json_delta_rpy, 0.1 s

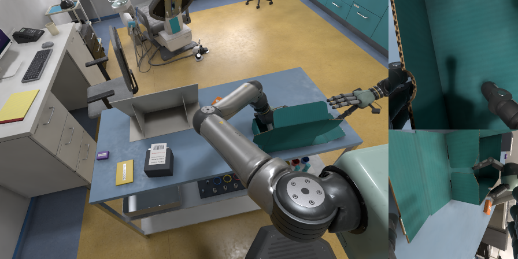R 536 -242 94, 2 86 -50, 2 50 86, 126, tips 0 -75 145, 23 74 147, 0 74 147, -23 74 147. L 573 28 27, 0 -45 -89, -95 29 -15, 64, tips 0 42 145, 23 -41 146, 0 -40 147, -23 -40 147. Base. Camera -43 410 893, 62 1 -78, -14 -98 -13

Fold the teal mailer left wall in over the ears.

{"right": {"position": {"x": 0.1, "y": 10.7, "z": -3.8}}, "left": {"grip": 0.53}}
